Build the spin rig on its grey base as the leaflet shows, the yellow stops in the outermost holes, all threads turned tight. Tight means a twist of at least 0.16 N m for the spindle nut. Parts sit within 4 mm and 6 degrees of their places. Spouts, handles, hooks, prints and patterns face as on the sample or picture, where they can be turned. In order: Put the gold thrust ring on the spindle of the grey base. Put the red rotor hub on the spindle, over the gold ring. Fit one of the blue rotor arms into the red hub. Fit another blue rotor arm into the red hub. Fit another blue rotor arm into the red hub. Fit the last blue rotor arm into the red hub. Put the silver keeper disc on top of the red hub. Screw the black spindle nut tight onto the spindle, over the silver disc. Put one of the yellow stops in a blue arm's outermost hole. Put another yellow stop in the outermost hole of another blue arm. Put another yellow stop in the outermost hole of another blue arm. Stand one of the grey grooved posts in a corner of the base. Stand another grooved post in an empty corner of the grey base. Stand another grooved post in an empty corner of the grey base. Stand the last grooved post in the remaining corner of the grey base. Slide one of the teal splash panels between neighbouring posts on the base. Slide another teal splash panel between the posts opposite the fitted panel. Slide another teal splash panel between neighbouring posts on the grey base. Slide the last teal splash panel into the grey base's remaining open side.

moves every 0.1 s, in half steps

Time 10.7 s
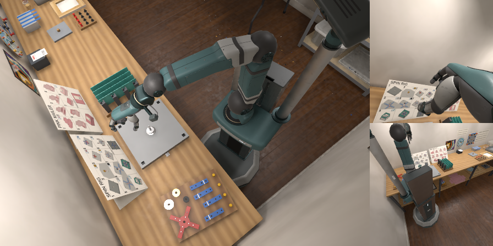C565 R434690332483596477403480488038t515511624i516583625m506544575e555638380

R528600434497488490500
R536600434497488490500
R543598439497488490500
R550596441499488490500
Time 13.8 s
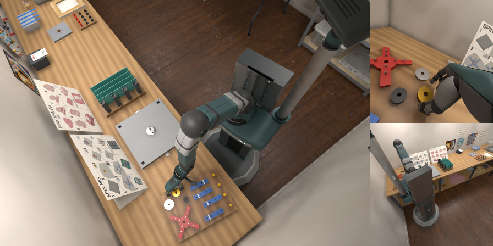C565 R468812292511597476409500459038t515511624i516583625m506544575e500675331

R500526500
R500518500
R500510500
hold
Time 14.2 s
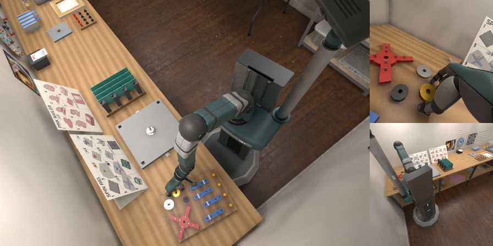C565 R469816292511597476409500459038t515510624i516583625m506544575e498679329

R498502501
hold
Rt500506500i500495500
hold
Ri500495500
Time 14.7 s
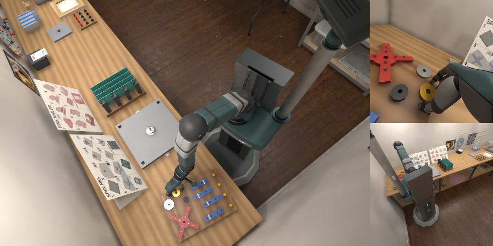C565 R468816292511597477409500459034t516513624i516579625m506544575e498679329

Ri499495500
Rt499504500i499495500
Rt500499500i500495500
Ri500495500
Ri500495500
